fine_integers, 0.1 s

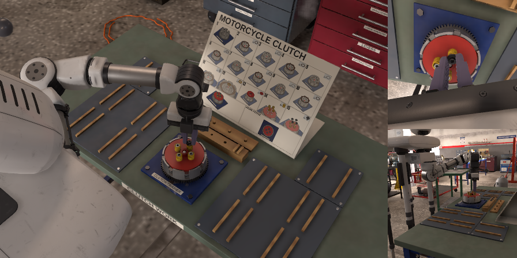R 623 0 103, 0 1 -100, 44 -90 0, 14. Base. Camera 34 -474 1026, 51 40 -76, 62 -79 0
62255,-46,10317,-30564,-7041,-6,1376,0,0,0

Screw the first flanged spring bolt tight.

62253,-35,10317,-27968,-14388,17,1375,-4,-13,0
